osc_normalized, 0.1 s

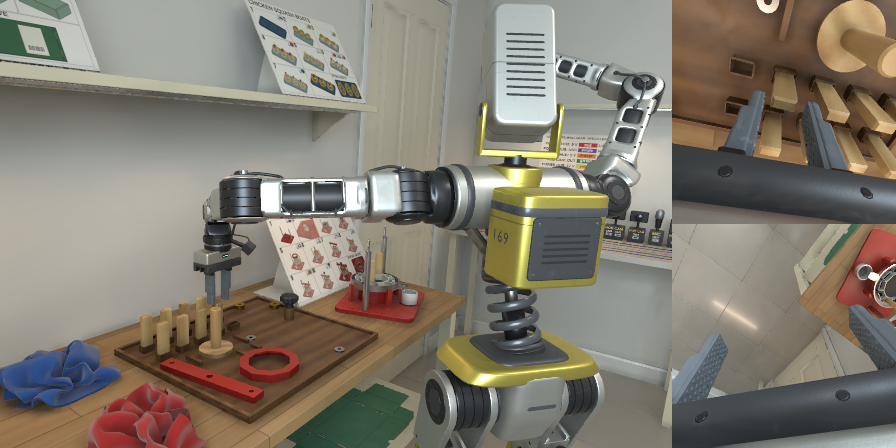R 378 -244 518, 0 0 -100, 0 100 0, 110. L 358 560 109, -1 0 -100, -68 74 1, 35. Base. Camera -788 583 522, 95 -26 -20, -26 -97 4

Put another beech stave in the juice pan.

[0.000, 0.000, 0.000, 0.000, 0.000, 0.000, -1.00, 0.000, 0.000, -0.038, 0.002, 0.000, 0.007, 0.37, 0.000, 0.000, 0.000]
